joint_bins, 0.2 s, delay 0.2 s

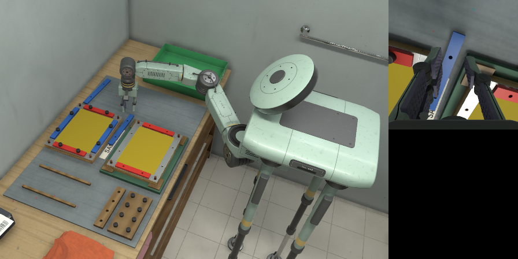R joints 51 107 -89 74 106 -95 95, 811 -136 92, 0 0 -100, -95 -32 0, 32. Torso joints 572. Base. Camera 139 1130 1457, 18 -67 -72, -93 -35 10

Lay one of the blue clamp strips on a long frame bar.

128 125 133 128 124 124 78 68 128 128 128 128
